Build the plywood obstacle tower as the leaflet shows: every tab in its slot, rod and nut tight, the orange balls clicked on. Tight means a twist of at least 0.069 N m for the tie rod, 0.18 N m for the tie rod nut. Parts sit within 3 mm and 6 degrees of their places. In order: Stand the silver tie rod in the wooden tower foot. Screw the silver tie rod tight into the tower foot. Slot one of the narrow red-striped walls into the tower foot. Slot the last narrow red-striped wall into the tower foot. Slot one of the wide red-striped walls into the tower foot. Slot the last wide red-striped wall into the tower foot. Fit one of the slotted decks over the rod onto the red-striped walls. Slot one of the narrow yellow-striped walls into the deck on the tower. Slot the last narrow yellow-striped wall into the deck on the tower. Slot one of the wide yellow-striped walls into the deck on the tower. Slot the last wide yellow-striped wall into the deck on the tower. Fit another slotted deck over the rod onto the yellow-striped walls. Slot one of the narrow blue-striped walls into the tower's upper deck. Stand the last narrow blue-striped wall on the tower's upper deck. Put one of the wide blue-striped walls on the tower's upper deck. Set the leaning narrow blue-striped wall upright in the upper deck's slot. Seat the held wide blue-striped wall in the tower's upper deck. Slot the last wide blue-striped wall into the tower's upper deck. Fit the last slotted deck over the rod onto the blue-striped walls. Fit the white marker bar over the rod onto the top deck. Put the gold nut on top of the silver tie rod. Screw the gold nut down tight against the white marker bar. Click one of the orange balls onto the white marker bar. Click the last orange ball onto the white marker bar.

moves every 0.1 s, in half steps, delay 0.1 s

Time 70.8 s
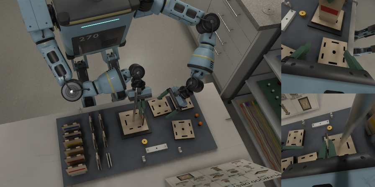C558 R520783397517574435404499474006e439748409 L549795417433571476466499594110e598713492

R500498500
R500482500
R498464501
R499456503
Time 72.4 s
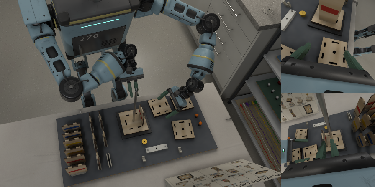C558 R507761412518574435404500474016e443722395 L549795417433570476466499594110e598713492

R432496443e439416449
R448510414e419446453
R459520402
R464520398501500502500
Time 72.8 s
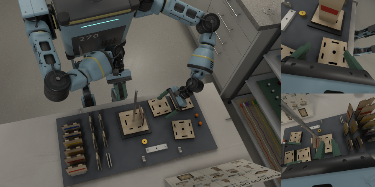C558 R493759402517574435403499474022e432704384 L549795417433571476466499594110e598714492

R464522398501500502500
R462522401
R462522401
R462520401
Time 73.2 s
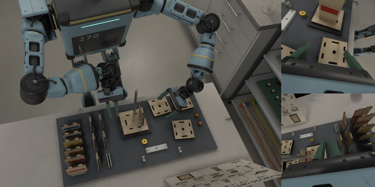C558 R485764380517574435403499474022e412702379 L549795417433571476466499594110e598713492

R462522401
R462520401
R464520405501500502500
R464520406
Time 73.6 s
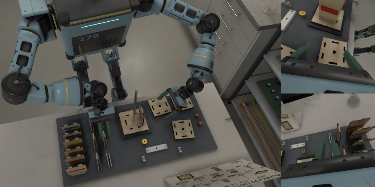C558 R476768358517574435403499474022e397701378 L549795417433571476466499594110e598713492

R472518423
R479518444
R489520468
R496524487
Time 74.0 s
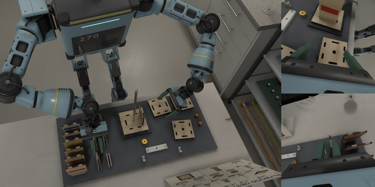C558 R470772341516575435403499474022e391701379 L549795417433571476466499594110e598713492

R499518498
R500508500
hold
hold
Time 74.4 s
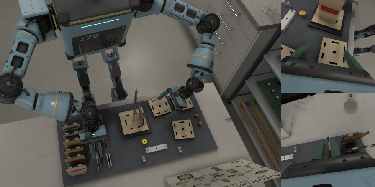C558 R469776340516574435403499474022e391703379 L549795417433571476466499594110e598713492

R501510502
R501522502
R500532500499500498500e506512500
R500534500499502498500
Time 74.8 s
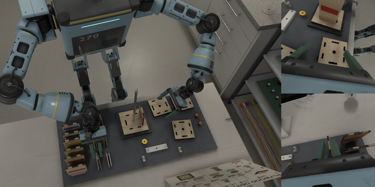C558 R469778340516575435403499474022e391705379 L549795417433571476466499594110e598713492

R500530500
R500522500
R498512501
hold
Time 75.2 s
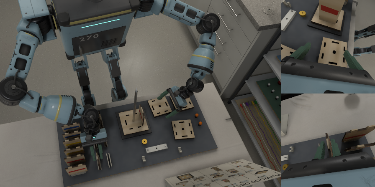C558 R469785340516574435403499475022e393708380 L549795417433571476466499594110e598714492

hold
R500500500502500499478
hold
hold
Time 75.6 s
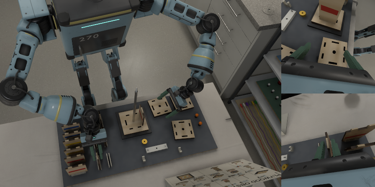C558 R469785340516574435403500475021e393708380 L549795417433571476466499594110e598714492

hold
R500498500
R500484500
R500464500
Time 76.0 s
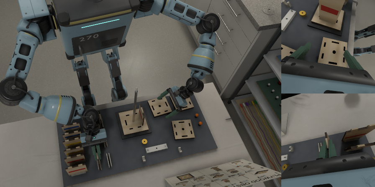C558 R469785340516575436403500475006e393708380 L549795417433571476466499594110e598714492

R499440498
R498424501
R501418502498500501500
R501422504
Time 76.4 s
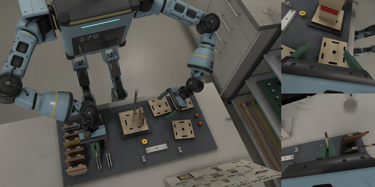C558 R469773340517575436403500475006e390702379 L549795417433570476466499594110e598714492

R508436516
R513454533e508470499
R523472556
R531490572
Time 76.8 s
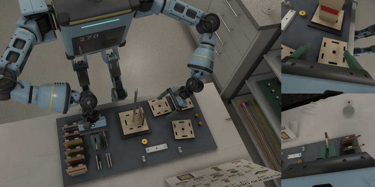C558 R470759344517574435403500475006e389694379 L549795417433571476466499594110e598713492

R538502587
R542500593
R541500596
R541500598e577506502
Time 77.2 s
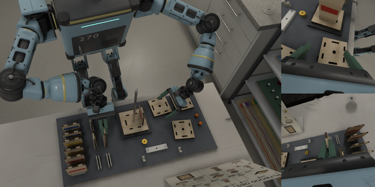C558 R478758362516574435403500475006e399695378 L549795417433571476466499594110e598713492

R541500598
R541500596
R543500597
R541502592
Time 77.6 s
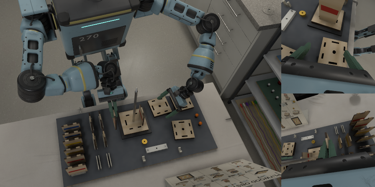C558 R488758383516574435403499475006e416697379 L549795417433571476466499594110e598713492

R542500562
R537502523
R527508491
R516518473500498500500
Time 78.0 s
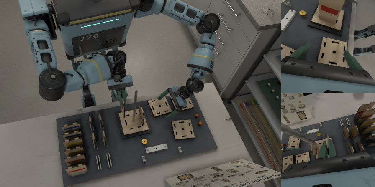C558 R497758396516574435403499475006e431700384 L549795417433571476466499594110e598713492

R509532478
R507546489
R508558497
R506564500
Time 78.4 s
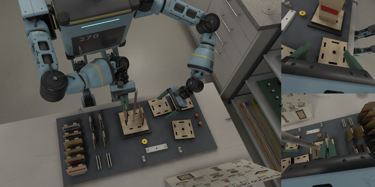C558 R499765392516574435403498475006e432704384 L549795417433571476466499594110e598713492

R503554503
R503538501
R502520499
R500506500
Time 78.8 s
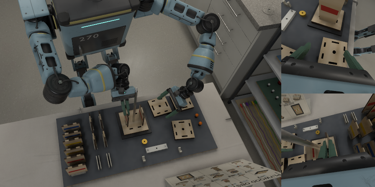C558 R500776392516574435403498475006e433710386 L549795417433571476466499594110e598713492

hold
hold
R500500500502500499500
hold
R499500498
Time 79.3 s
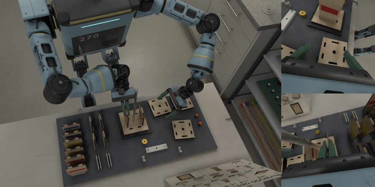C558 R500777392516575435403499474006e433711386 L549795417433571476466499594110e598713492

R499504498
R500508500
R501510502
R500508500
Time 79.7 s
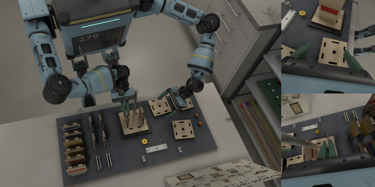C558 R500778392516575436403499474006e433711386 L549795417433571476466499594110e598713492

R500508500
R500510500
R500510500
R500510500499502498500
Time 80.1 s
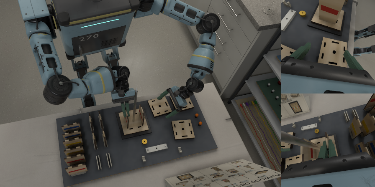C558 R500780392516575436403499474006e433712386 L549795417433571476466499594110e598713492

R500510500
R500508500500500500500
hold
hold
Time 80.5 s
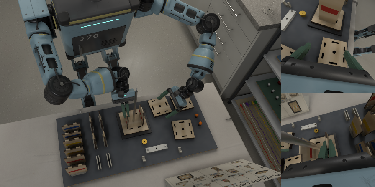C558 R500782392516575435403499475006e433714387 L549795417433571476466499594110e598713492

R500504500500500500510
R500498500
R499480498e501482496
R497462499
